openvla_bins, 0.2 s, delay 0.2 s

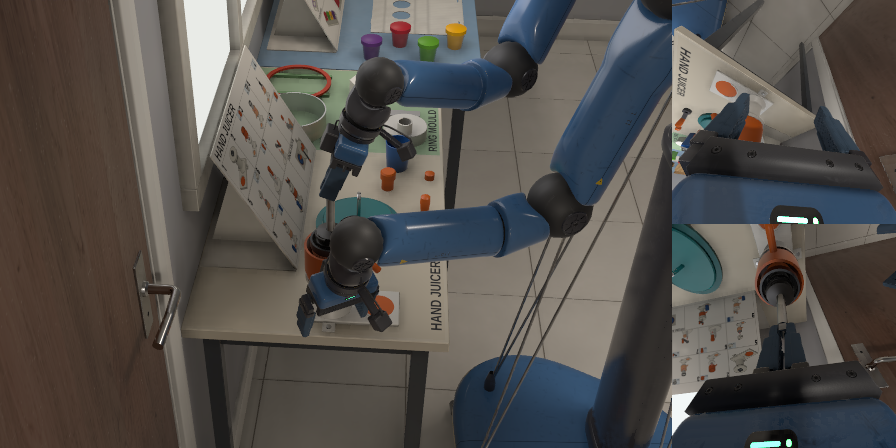R -11 -59 1559, -35 72 60, -7 62 -78, 10. L -5 148 1479, -15 54 83, -90 27 -34, 92. Base. Camera 1984, 1 -78 -63

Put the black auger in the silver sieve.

127 131 131 128 128 128 0 128 128 128 128 128 128 248 128 128 128
